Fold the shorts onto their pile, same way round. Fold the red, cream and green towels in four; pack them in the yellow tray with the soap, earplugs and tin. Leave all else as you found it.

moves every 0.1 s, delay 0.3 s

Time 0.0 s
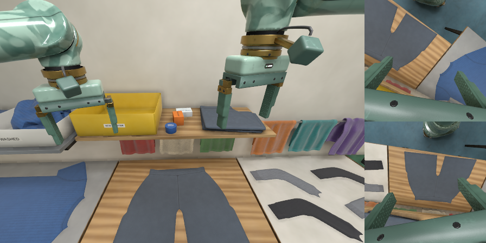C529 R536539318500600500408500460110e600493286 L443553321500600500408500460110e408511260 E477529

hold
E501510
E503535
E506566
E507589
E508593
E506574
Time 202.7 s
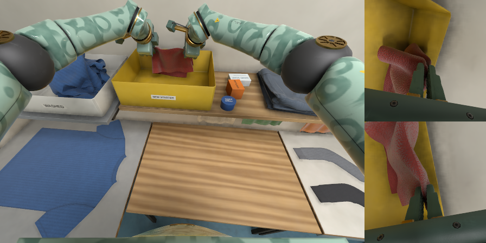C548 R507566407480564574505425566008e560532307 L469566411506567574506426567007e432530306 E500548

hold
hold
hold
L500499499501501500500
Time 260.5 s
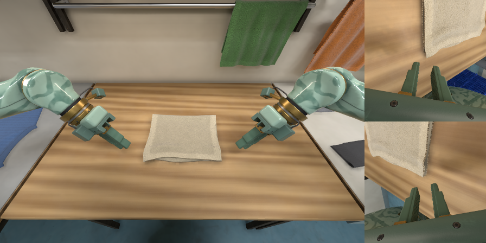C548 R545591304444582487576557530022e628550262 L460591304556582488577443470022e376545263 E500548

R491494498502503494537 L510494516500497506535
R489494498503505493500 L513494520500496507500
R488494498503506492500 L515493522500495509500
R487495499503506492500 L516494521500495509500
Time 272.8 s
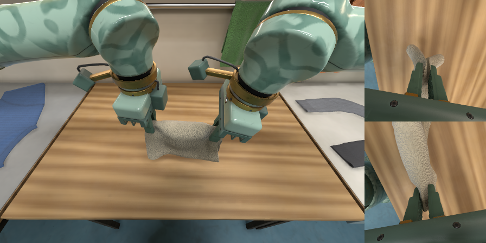C548 R520567298480597513515490598011e603519286 L482567302500600510516490598011e411520291 E500548

R495475499503496499500 L495475494502496500500
R494473499502496499500 L496473495502496500500
R495473500502496499500 L496472497503496500500
R494474500502496500500 L496474498502496500500
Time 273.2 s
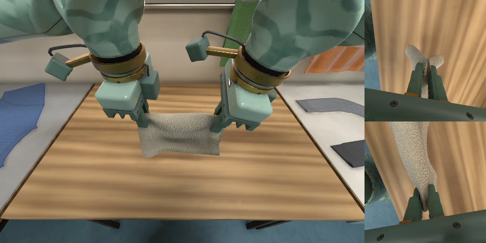C548 R519557299479597515510486599011e601513284 L480557300500599513510487599011e409514288 E500548

R495477500503496500500 L497478498502497499500
R496482500 L498482499502498499500
R497487500501498499500 L498487499501498500500
R498493499501498500500 L499493500501498500500
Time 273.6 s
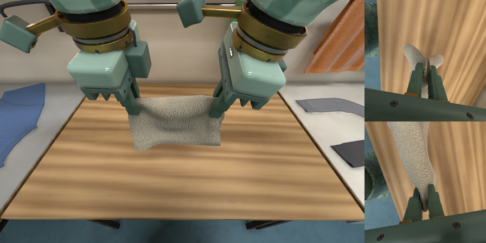C548 R516546299479596517505484599011e598507283 L479546299500599515505485599011e409508285 E500548

hold
hold
R500499500 L500500499
hold
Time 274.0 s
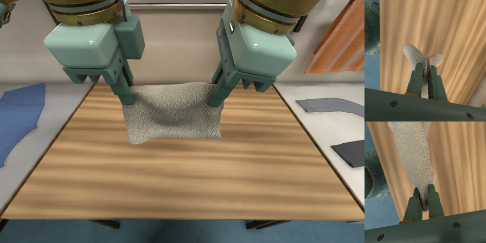C548 R515542299479596518503482598011e597505283 L478542299500599517503483598011e408506284 E500548

hold
hold
hold
hold
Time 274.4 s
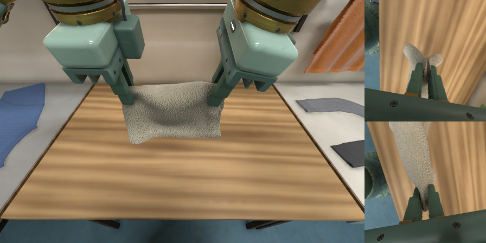C548 R515542299479596518503482598011e597505283 L478542299500599517503483598011e408506284 E500548

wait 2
R500499499 L500498499
R500496499e499495498 L500495499e501497499
R500492498e499491496 L500492499e501493497
R500488498e499488495 L500488498e500489495
R500485498501499500500e499486495 L500485498e500486494
R500482499e499482493 L500482499501499500500e501482492
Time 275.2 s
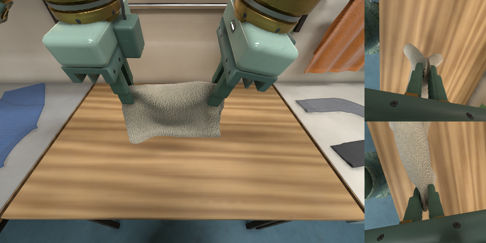C548 R515542299479596518503482598011e597504282 L478542299500599517503483598011e409505284 E500548

R500479498e499480492 L500480499e501480492
R500477499e498478492 L500477499e501477491
R499473499e498475490 L500473499e501474489
R500475499e498477492 L500475499e501477491
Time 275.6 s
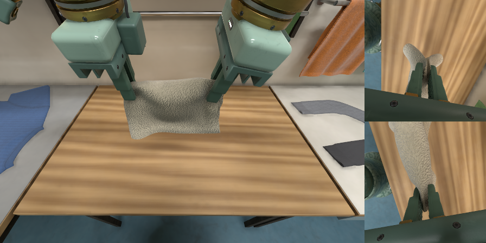C548 R515542303479596518503482598011e597503284 L478542302500598518503482598011e409505285 E500548

R500477499e498479492 L500477500e501478492
R500479500501500500500e498479493 L500479500e501478492
R500478499e498478492 L500478499e501478492
R500479499e498479493 L500479499e501479493
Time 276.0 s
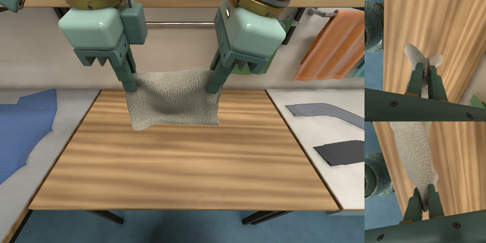C548 R515540307479596518503482598011e596503284 L478540307500598518503482598011e410504285 E500548

R500479500501499500500e498478493 L500479499e501479493
R499477500e498477493 L500477499e501477492
R499475499e498476492 L500476500e501475492
R500476499e498476493 L500476500e502476492
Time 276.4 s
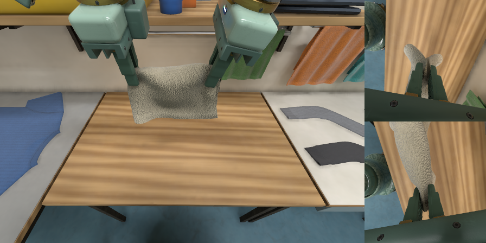C548 R515541312479596519503482598011e596503286 L478541312500598518503482598011e410504287 E500548

R501479499e499478493 L500479500e501478493
R500478500e498478494 L500478500e501478493
R500478500e498478494 L500478499e501478494
R500477499e498477494 L500477499e501477494
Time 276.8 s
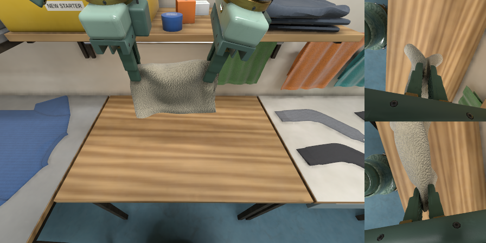C548 R515541316479596519503481598011e595503287 L478541316500598518503482598011e411504288 E500548

R500476499e498476494 L500476499e502476494
R500476500e498476494 L500476500e502476494
R500478500e498477494 L500477500e501477494
R500479500e498479495 L500479500e501479495
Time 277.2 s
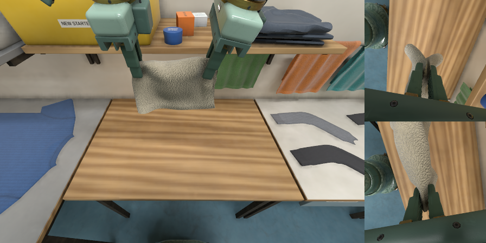C548 R515541320479596519503481598011e594503289 L478541320500598518503482598011e411504289 E500548

R500480500e498480496 L500480500e501480496
R499477500e498477495 L500478500e501478495
R499479499e498478496 L500479499e501479495
R500478499e498478496 L500478499e502478495
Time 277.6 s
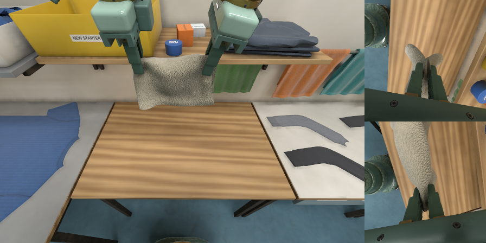C548 R515541324479596519503481598011e593503290 L478541324500598518503482598011e412503290 E500548

R500479500500499500500e498479496 L500479500e502479496
R500481500e498480497 L500481500e501480497
R500480500e499479497 L500480500e501479497
R500476499e499477496 L500477500e502477496
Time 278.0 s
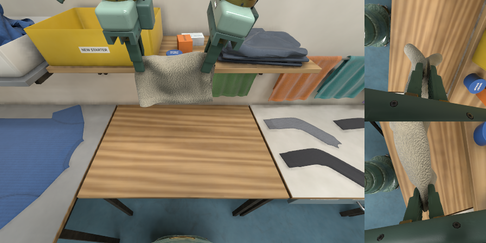C548 R515541327479596519503481598011e593503291 L478541327500598518503482598011e413503291 E500548

R500478499e499479497 L500478499e501478497
R500479499e499479497 L500479500e501479497
R500478500e498478497 L500478501e501478497
R500478500e498478497 L500478500e501479497
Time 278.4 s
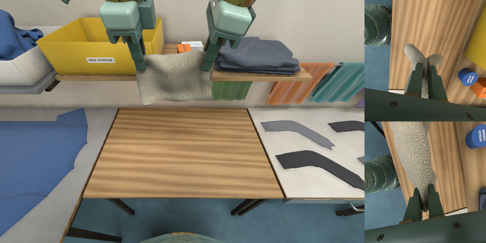C548 R515541329479596519503481598011e592503292 L478542329500598518503482598011e413503292 E500548

R500479500e498479498 L500479499e501479497
R500480499e499480498 L500480499e501480498
R500479500e499479498 L500479500e501479498
R500479500e498478498 L500478500e501478498
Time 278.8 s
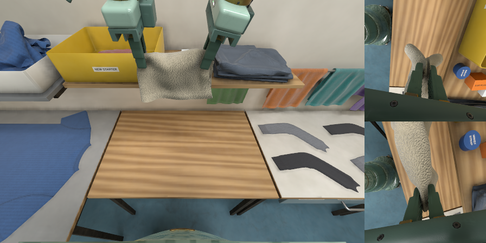C548 R515542331479596519503482598011e592503292 L478542331500598518503482598011e414503293 E500548

R500480500e499479498 L500479500e501478498
R500483499500499500500e499481499 L500483499500500500500e500481499
R500486499e500483500 L500486499e500484500
R500489500e500487500 L500489500e500488500
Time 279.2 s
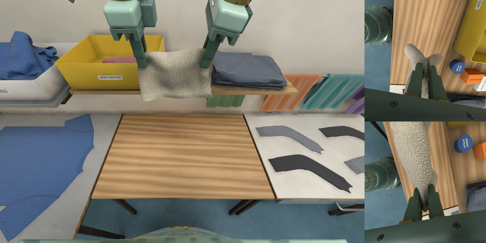C548 R515542333479596519503481598011e591503293 L478542333500598518503482598011e414503293 E500548

R500492500 L500493500e500493500
L500496500e500497499
hold
hold
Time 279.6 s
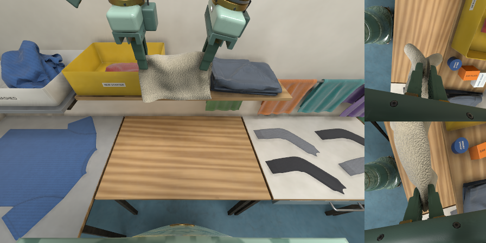C548 R515544334479596518503482598011e591505294 L478544334500598517503483598011e414506294 E500548

hold
hold
hold
hold
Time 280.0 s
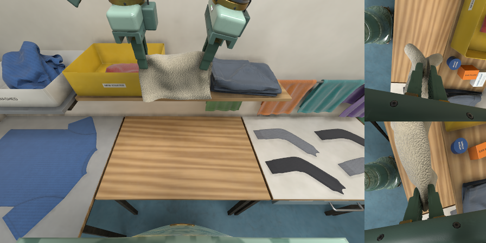C548 R515544334479596518503482598011e591505294 L478544334500598517503483598011e414505294 E500548

hold
hold
hold
hold
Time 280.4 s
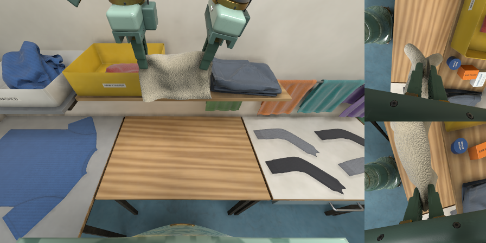C548 R515544334479596518503482598011e591505294 L478544334500598517503483598011e414505294 E500548

hold
hold
hold
hold
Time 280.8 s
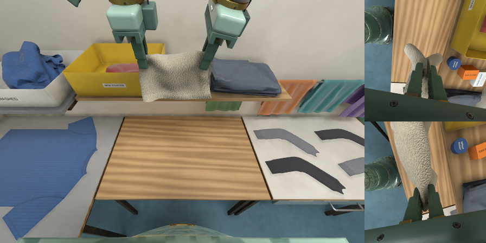C548 R515544334479596518503482598011e591505294 L478544334500598517503483598011e414505294 E500548

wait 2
B501502501
B505508503
B510517505
B515524508
B519531510
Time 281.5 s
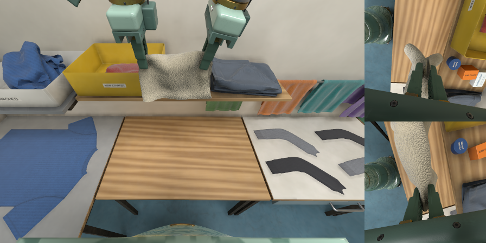C548 R515544334478596519503482598011e590505294 L478544334499598518503483598011e413505295 E500548

B522536512
B523538513
B524538513
B523538513
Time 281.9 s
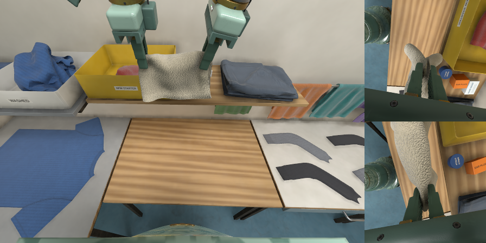C548 R515544334479596518503482598011e591505294 L478544334500598517503483598011e414505294 E500548

B522536512
B519530510
L501499498500499500500 B515524508
B510516506
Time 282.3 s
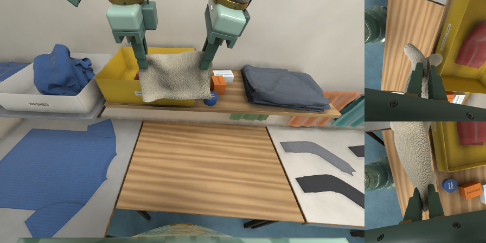C548 R515544334479596518503482598011e592505293 L478544334500598517503483598011e415505294 E500548

B505508503
hold
hold
hold
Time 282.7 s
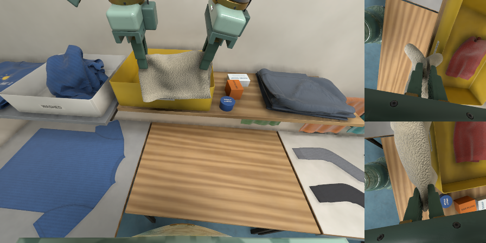C548 R515544334479596518503482598011e592505293 L478544334500599517503483598011e415505294 E500548

hold
hold
hold
hold
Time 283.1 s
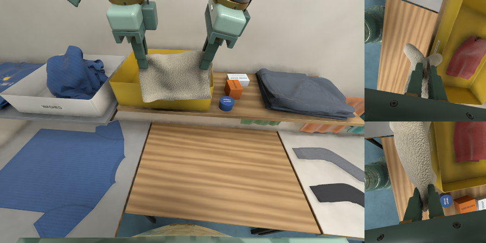C548 R515544334479596519503482598011e591505294 L478544334500599517503483598011e414505294 E500548

hold
hold
hold
hold
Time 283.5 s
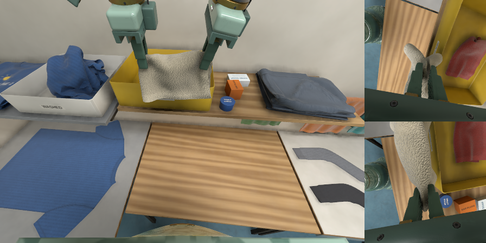C548 R515544334479596519503482598011e591505294 L478544334500599517503483598011e414505294 E500548

hold
hold
hold
hold
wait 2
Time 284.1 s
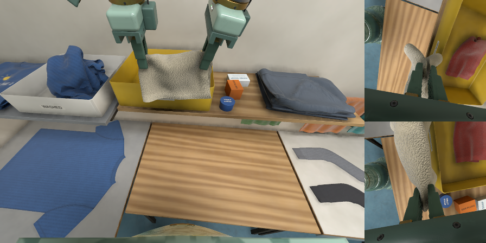C548 R515544334479596519503482598011e591505294 L478544334500599517503483598011e414505294 E500548

R499497503501500500500 L499497503501500500500
R498495507502500500500 L499495508502500500500
R497492511504500500500 L498493515504501500500
R497491515506501500500 L497491520505501500500
R496489520507502500500 L496489523507502499500
R495489523507502499500 L496489526508502499500
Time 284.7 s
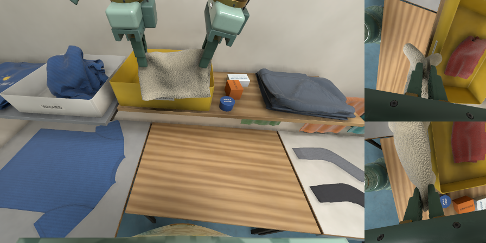C548 R515543336479596520503480598011e590504294 L478543336500598519504481598011e415504294 E500548

R495491524508502499500 L495490528508502499500
R495492526508502500500 L496492529508503500500
R496494526508503500500 L497494528508503500500
R497496526508503500500 L498496528508502500500
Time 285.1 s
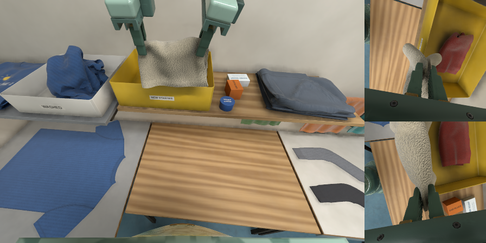C548 R513538345480594529506472596011e585502295 L476539347501596527507473596011e416504294 E500548

R496497526509502500500 L497498529508501499500
R496499528510500500500 L496499529509501499500
R495501529510500500500 L496500530510501499500
R495502530510500500500 L497502531510500499500
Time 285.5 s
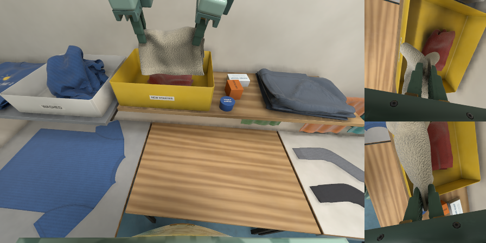C548 R512536356482590539510462592011e580502296 L474536359502593537510463592011e419505296 E500548

R496504530509500500500 L497503530509500499500
R497505531509500500500 L497503530509500500500
R497505530510500499500 L498504529510500500500
R498506527510500499500 L499505527510500499500
